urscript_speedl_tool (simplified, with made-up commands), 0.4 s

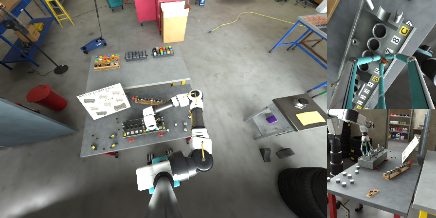R -104 1026 326, -2 99 16, 12 16 -98, 21, tips 0 -11 199, 17 10 199, -17 10 199. Base. Camera 1139, 0 89 46, 100 0 0

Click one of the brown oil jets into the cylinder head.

speedl(in_tool([0.000, 0.000, 0.000, 0.00, 0.00, 0.00]), a=5)
rq_move(237)
set_thumb([0.000, 0.010, 0.000])
set_index([-0.009, -0.010, 0.001])
set_middle([0.008, -0.006, 0.001])
set_base([0.000, 0.000, 0.000])
